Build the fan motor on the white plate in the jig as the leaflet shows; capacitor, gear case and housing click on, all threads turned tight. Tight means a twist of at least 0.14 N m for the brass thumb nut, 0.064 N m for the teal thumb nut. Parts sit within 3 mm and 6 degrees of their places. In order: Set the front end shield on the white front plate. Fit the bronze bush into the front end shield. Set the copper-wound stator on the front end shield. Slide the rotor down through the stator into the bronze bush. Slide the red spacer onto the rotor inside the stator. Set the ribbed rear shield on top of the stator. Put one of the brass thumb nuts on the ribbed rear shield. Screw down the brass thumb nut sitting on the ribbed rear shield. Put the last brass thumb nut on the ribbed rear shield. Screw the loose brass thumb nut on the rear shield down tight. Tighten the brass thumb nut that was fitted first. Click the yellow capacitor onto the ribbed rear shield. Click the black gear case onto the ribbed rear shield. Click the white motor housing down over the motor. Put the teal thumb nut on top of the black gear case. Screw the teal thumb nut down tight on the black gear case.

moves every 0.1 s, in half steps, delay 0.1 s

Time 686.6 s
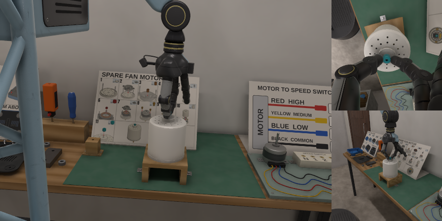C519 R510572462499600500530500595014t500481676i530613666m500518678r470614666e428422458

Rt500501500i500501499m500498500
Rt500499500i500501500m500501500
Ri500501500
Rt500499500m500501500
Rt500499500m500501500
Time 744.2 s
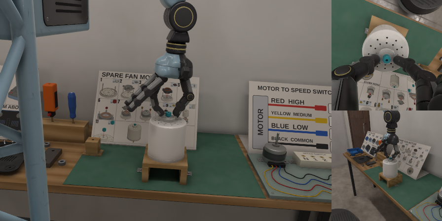C519 R510572462496600499403496474026t500474676i530625657m500524678r470623658e467399444

Rm500495500
Rt500506500m500495500
Rt500506500m500495500
Rt500501500m500499500
Rt500503498i500497502m500496498r500499500
Ri500494505r500498502
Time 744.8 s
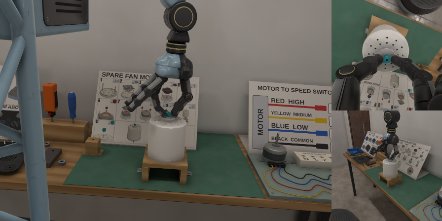C519 R511572462496600499403496474015t500480677i530624657m500519679r470623658e467399444

Rt500505498i500493506m500494498r500497502
Ri500494505r500499501
Rt500504499i500494504
hold
hold
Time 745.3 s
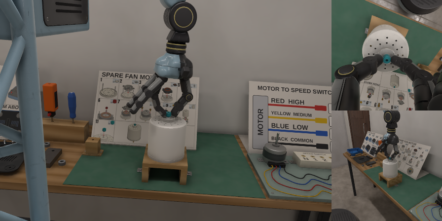C519 R510572462496600499403496474014t500480676i530615665m500518678r470618663e467399444

hold
Rt500505499i500498502m500493498r500499501
Ri500496503r500497502
Ri500495504
Rt500506498i500495503r500497502
Ri500496503r500495503
Ri500497502r500494504
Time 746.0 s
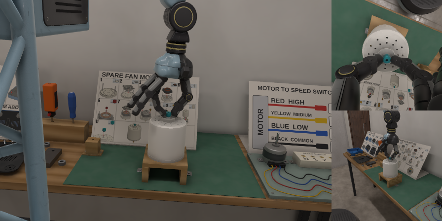C519 R511572462496600499403496474014t500481676i530608669m500518678r470615665e467399444

Ri500498501r500494504
Rr500494504
hold
hold
Rt500508497i500499500m500488496r500498501
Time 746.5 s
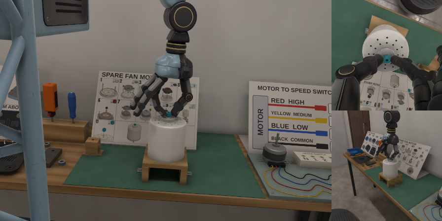C519 R511572462496600499403496474013t500481676i530605671m500518678r470606671e467399444

R500502500t500511496i500496502m500484494r500497502
Ri500494504r500495502
Ri500494504m500484494r500495503
Ri500494503r500495502
Rr500494503
hold
